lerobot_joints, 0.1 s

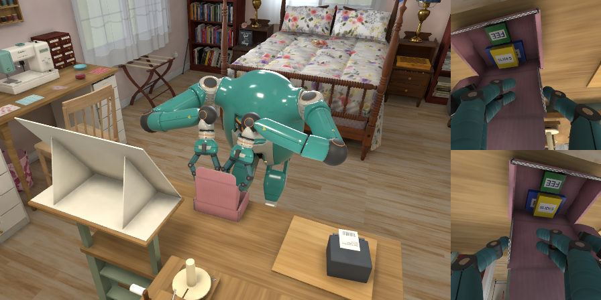R joints 89 48 -47 122 63 -100 -21, 495 -64 146, 41 13 -90, -25 97 2, 40, tips 0 -33 145, 12 24 146, -12 23 147. L joints 97 50 -57 122 66 -96 -15, 490 52 148, 42 -10 -90, 22 97 0, 41, tips 0 34 145, 12 -24 147, -12 -23 146. Torso joints 404. Base. Camera 1393 394 884, -79 -33 -52, -39 92 1
{"right_j1.pos": 89.4, "right_j2.pos": 48.5, "right_j3.pos": -47.4, "right_j4.pos": 122.1, "right_j5.pos": 62.8, "right_j6.pos": -100.2, "right_j7.pos": -21.1, "right_grip.pos": 32, "right_thumb_x.pos": 0.0, "right_thumb_y.pos": -33.4, "right_thumb_z.pos": 145.0, "right_index_x.pos": 11.5, "right_index_y.pos": 23.8, "right_index_z.pos": 146.2, "right_middle_x.pos": -11.5, "right_middle_y.pos": 23.4, "right_middle_z.pos": 146.6, "left_j1.pos": 97.3, "left_j2.pos": 49.8, "left_j3.pos": -56.6, "left_j4.pos": 121.8, "left_j5.pos": 65.6, "left_j6.pos": -96.2, "left_j7.pos": -14.6, "left_grip.pos": 32, "left_thumb_x.pos": 0.0, "left_thumb_y.pos": 34.3, "left_thumb_z.pos": 145.2, "left_index_x.pos": 11.5, "left_index_y.pos": -23.6, "left_index_z.pos": 146.6, "left_middle_x.pos": -11.5, "left_middle_y.pos": -23.4, "left_middle_z.pos": 146.4, "t1.pos": 404.0, "forward.pos": 0.0, "left.pos": 0.0, "turn_left.pos": 0.0}

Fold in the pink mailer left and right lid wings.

{"right_j1.pos": 92.1, "right_j2.pos": 48.2, "right_j3.pos": -49.5, "right_j4.pos": 120.7, "right_j5.pos": 64.8, "right_j6.pos": -100.0, "right_j7.pos": -19.5, "right_grip.pos": 35, "right_thumb_x.pos": 0.0, "right_thumb_y.pos": -35.3, "right_thumb_z.pos": 144.4, "right_index_x.pos": 11.5, "right_index_y.pos": 25.6, "right_index_z.pos": 146.2, "right_middle_x.pos": -11.5, "right_middle_y.pos": 25.4, "right_middle_z.pos": 146.8, "left_j1.pos": 98.2, "left_j2.pos": 48.5, "left_j3.pos": -56.5, "left_j4.pos": 120.4, "left_j5.pos": 67.0, "left_j6.pos": -97.3, "left_j7.pos": -14.0, "left_grip.pos": 33, "left_thumb_x.pos": 0.0, "left_thumb_y.pos": 34.0, "left_thumb_z.pos": 144.4, "left_index_x.pos": 11.5, "left_index_y.pos": -25.4, "left_index_z.pos": 146.6, "left_middle_x.pos": -11.5, "left_middle_y.pos": -25.5, "left_middle_z.pos": 146.4, "t1.pos": 402.7, "forward.pos": 0.0, "left.pos": 0.0, "turn_left.pos": 0.0}
